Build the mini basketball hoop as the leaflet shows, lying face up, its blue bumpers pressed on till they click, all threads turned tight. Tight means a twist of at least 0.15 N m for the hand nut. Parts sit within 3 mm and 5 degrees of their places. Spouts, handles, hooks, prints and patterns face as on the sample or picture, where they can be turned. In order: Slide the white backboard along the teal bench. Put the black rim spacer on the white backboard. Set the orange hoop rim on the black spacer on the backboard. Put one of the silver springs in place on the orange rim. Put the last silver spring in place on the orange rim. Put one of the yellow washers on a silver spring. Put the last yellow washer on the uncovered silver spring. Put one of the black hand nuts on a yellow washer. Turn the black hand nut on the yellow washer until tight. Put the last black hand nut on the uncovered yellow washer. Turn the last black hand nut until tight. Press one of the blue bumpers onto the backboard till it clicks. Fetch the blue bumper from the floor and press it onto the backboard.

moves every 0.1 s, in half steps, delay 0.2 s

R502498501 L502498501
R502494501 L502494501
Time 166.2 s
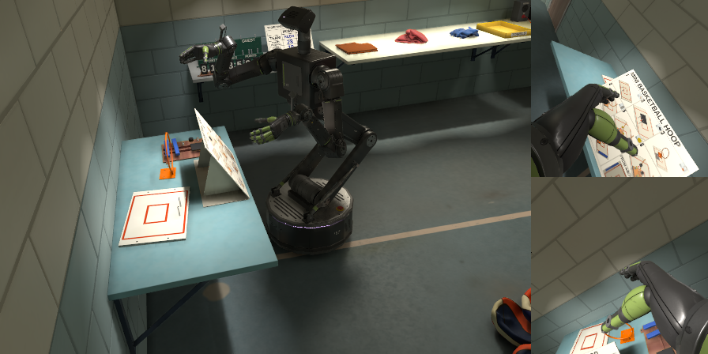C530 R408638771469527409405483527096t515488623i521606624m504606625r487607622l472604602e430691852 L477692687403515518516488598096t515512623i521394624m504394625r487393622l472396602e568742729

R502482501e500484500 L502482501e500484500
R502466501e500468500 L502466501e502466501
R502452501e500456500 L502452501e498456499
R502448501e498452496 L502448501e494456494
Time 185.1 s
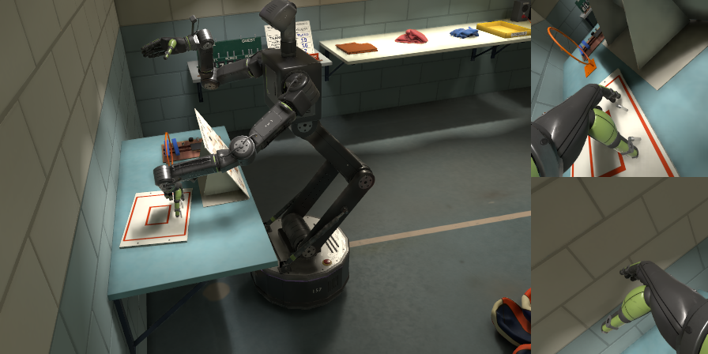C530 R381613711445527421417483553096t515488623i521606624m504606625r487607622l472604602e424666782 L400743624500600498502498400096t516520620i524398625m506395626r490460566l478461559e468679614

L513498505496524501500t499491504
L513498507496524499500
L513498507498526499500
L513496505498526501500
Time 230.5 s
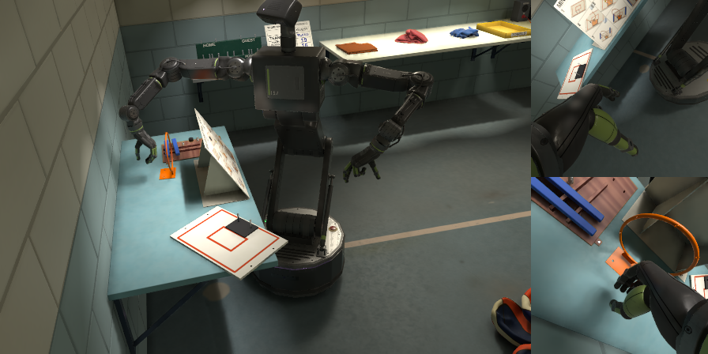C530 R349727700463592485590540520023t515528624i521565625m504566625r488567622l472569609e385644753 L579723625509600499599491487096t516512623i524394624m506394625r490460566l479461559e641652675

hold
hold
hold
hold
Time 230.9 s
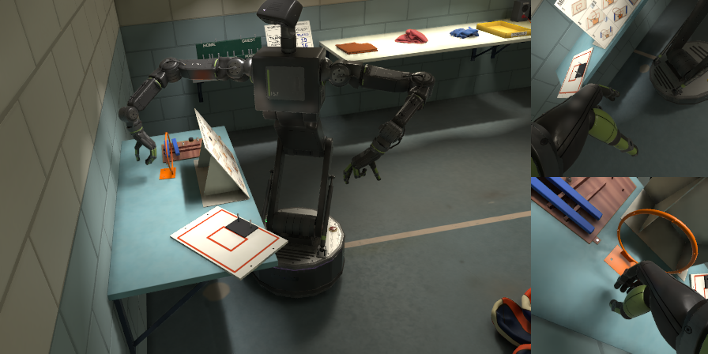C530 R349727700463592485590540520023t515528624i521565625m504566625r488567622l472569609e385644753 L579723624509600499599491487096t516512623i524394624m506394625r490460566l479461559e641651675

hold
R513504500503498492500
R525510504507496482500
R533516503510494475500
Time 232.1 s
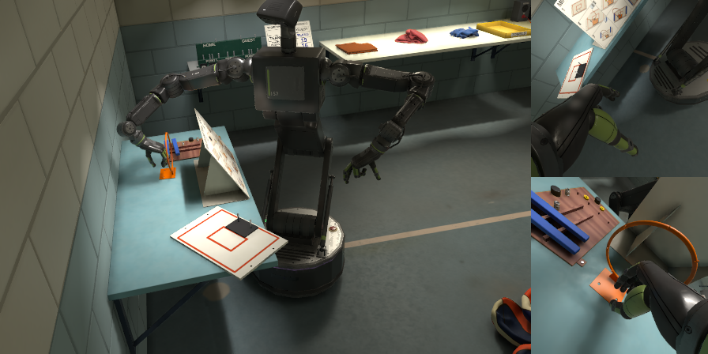C530 R365735702501600499595499532023t515528624i521565625m504566625r488567622l472569609e385660743 L579723624509600499599491487096t516512623i524394624m506394625r490460566l479461559e641651675

hold
R518500507
R536500513
R548502517
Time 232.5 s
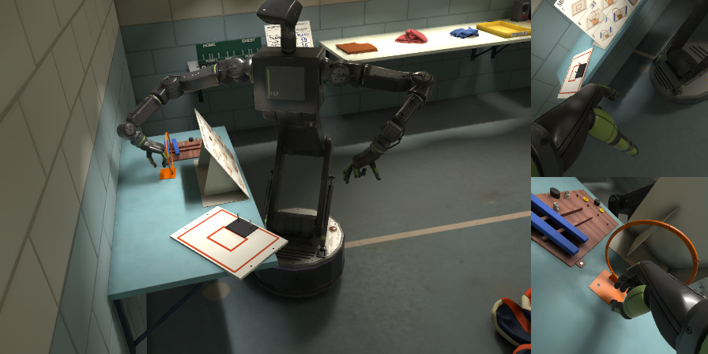C530 R366736703501600500595499532023t515528624i521565625m504566625r488567622l472569609e385660744 L579723624509600499599491487096t516512623i524394624m506394625r490460566l479461559e641651675

R549504519
R540510514498502499500
R524516509
R512520504
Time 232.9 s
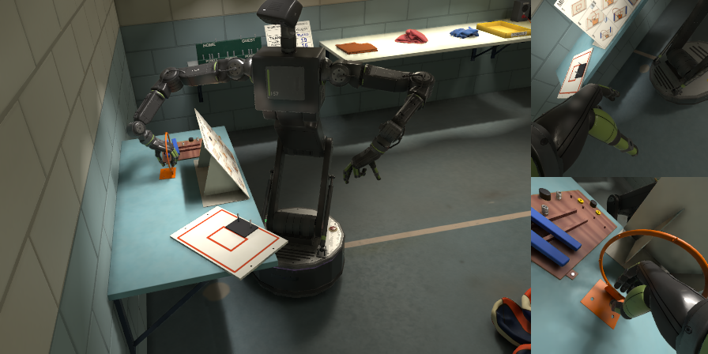C530 R375737706500600500595500532023t515528624i521565625m504566625r488567622l472569609e385654749 L579723624509600499599491487096t516512623i524394624m506394625r490460566l479461559e641651675

R504522501500500500500
R500522500
R500520500
R502512501
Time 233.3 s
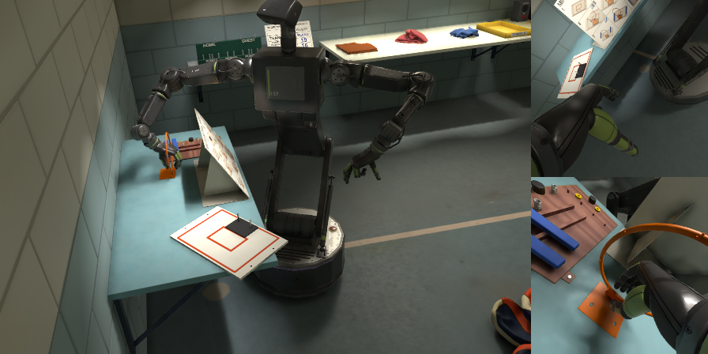C530 R377742707501600499595499531023t515528624i521565625m504566625r488567622l472569609e385655749 L579723624509600499599491487096t516512623i524394624m506394625r490460566l479461559e641651675

R500504500
hold
hold
Rt500505500i500497500m500496500r500495500l500495500
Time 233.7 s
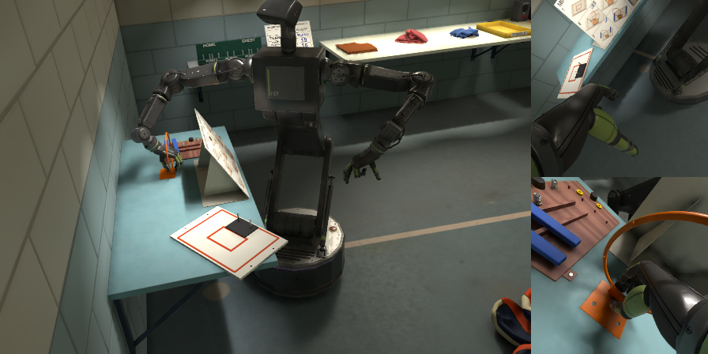C530 R377744707501600500595499531023t515528624i521565625m504566625r488567622l472569609e386656749 L579723624509600499599491487096t516512623i524394624m506394625r490460566l479461559e641651675

hold
Rt500505500i500497500m500496500r500495500l500495500
Rt500504500i500496500m500496500r500495500l500495500
Rt500504500m500496500r500495500l500495500
Rt500504500i500496500m500496500r500495500l500495500
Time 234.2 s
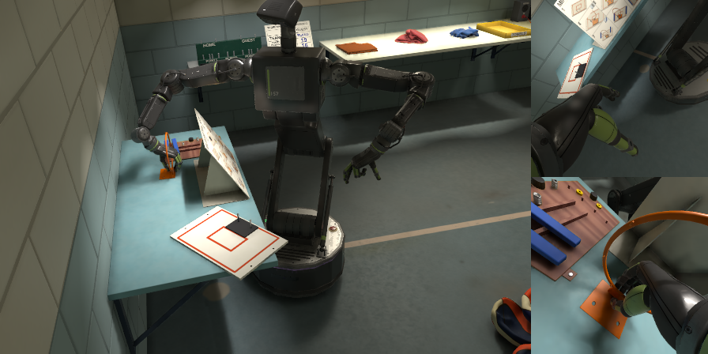C530 R377744707501600499595499531014t515533624i521562625m504562625r488561622l472564609e386657749 L579723624509600499599491487096t516512623i524394624m506394625r490460566l479461559e641651675

Rt500504500i500501500m500496500r500495500l500495500
Rt500504500m500496500r500495500l500495500
Rt500504500m500495500r500495500l500495500
Rt500505500m500501500
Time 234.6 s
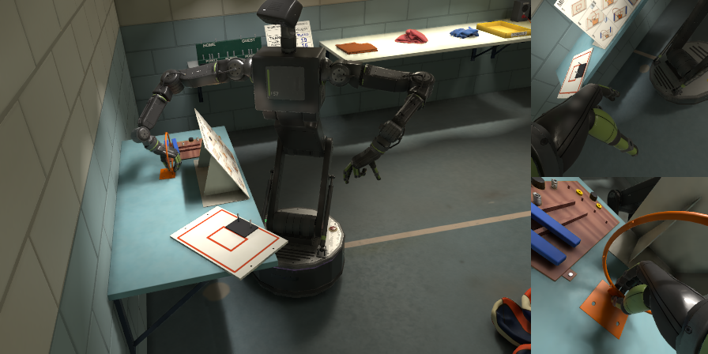C530 R377744707501600499595499531007t515538624i521561625m504557625r488555622l472557609e386657749 L579723624509600499599491487096t516512623i524394624m506394625r490460566l479461559e641651675

Rt500506498i500497499m500498499r500500499l500501500
Rt502521490i499489496m500494496
Rt504534481i499482493m501488495
Rt503528485i499485494m501490495r501495498
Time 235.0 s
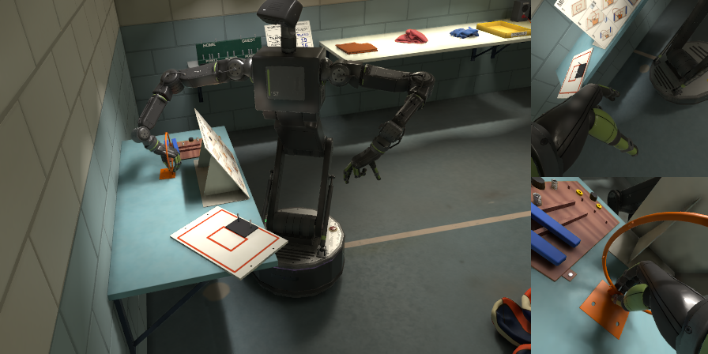C530 R377744707501600499595500531004t515541625i521561625m504557626r487554622l472554609e386657749 L579723624509600499599491487096t516512623i524394624m506394625r490460566l479461559e641651675

Rt503524488i499487495
Rt502524488
Rt502526487i499486495
Rt503529484i500483494m500489495
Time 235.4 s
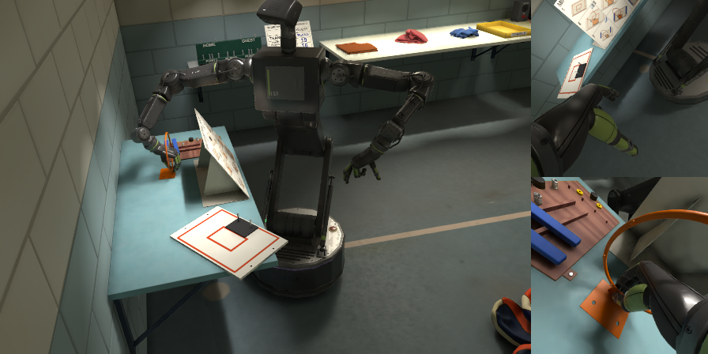C530 R377744707501600499595499531000t516543623i520560624m504556625r488553621l472556609e386657749 L579723624509600499599491487096t516512623i524394624m506394625r490460566l479461559e641651675

Rt502524488i500486495m500491496
hold
Rt501524488r500498499
R502494501
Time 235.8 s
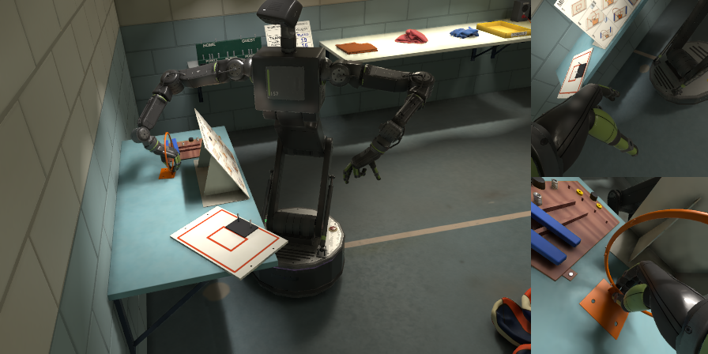C530 R377744707501600500595499531000t517542623i521560625m504556625r488552621l472556609e386657749 L579723624509600499599491487096t516512623i524394624m506394625r490460566l479461559e641651675

R502480501
R500462500
R499450494500502500500t501528485i500484493m501490495
R502446484500504500500t502531482i500482492
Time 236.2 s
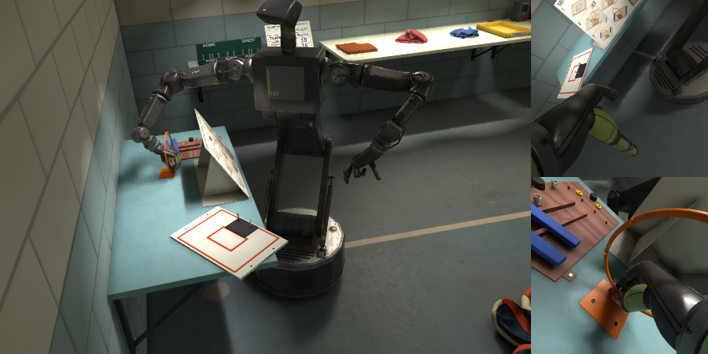C530 R377742707501600500595499531000t516542623i520560625m504556625r487552621l472556609e385654750 L579723624509600499599491487096t516512623i524394624m506394625r490460566l479461559e641651675

R507448462500510500500t503534479i499480491m501488494r501497499
R511450437500518500500
R516450418500524500500t502534480
R517448408500526500500i501479491r500498499
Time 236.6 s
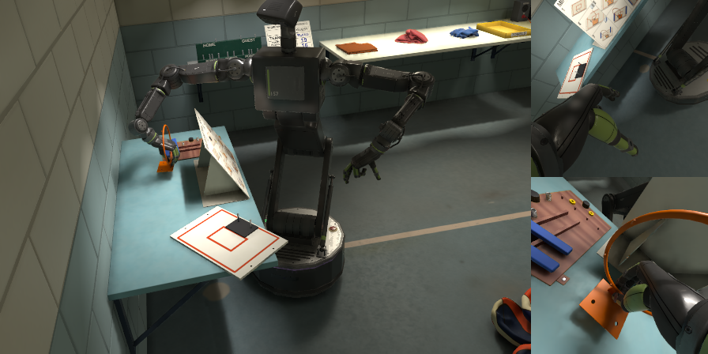C530 R377732703501600500596499527000t517543623i521559625m504556625r488552621l472556609e385651750 L579723624509600499599491487096t516512623i524394624m506394625r490460566l479461559e641651675

R518448407500526500500r499500500
R518448407499526502500
R521446407499526502500
R522446405500526500500e502518446
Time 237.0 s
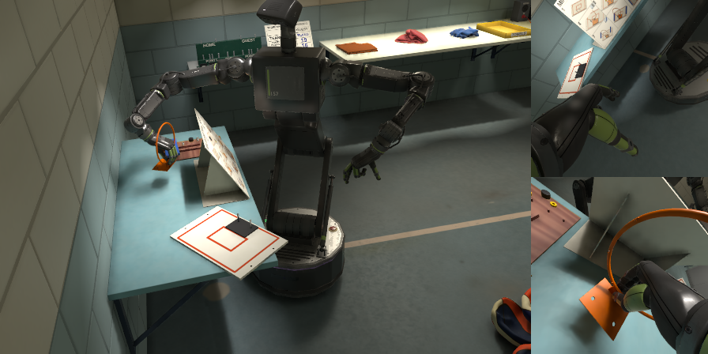C530 R381722684501600500600499509000t517544623i519560625m505555625r488551621l472556609e385658743 L579723624509600499599491487096t516512623i524394624m506394625r490460566l479461559e641651675

R523448406500526500500
R523452406499526502500t501532481r501500500
R525454405497528500500
R527456409498526499500
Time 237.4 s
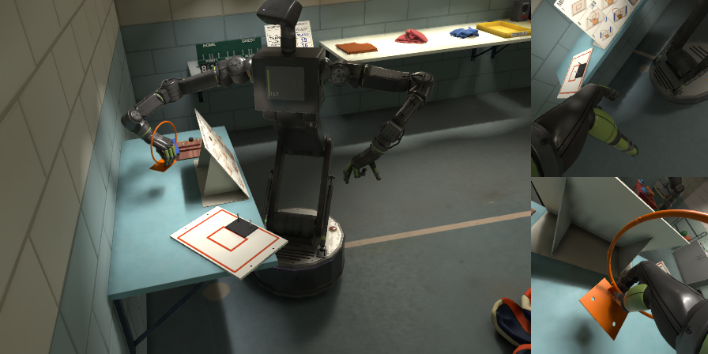C530 R385711664501600500600499490000t517544623i519560625m505556625r487551621l472556609e385662731 L579723624509600499599491487096t516512623i524394624m506394625r490460566l479461559e641651675

R524462422500522500500t500532481r500498499
R520470439499518502500
R515478456499514502500
R512482466499510502500
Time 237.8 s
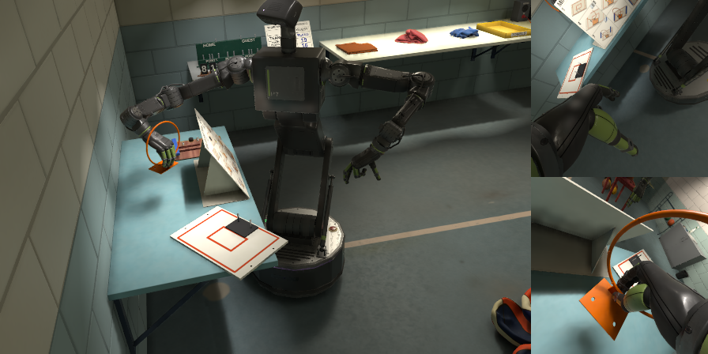C530 R391702643501600500595499470000t517543623i519560625m505556625r488552621l472556609e388665715 L579723624509600499599491487096t516512623i524394624m506394625r490460566l479461559e641651675

R518480455499512502500
R524474437500518500500
R532470418500522500500
R538470407499526502500
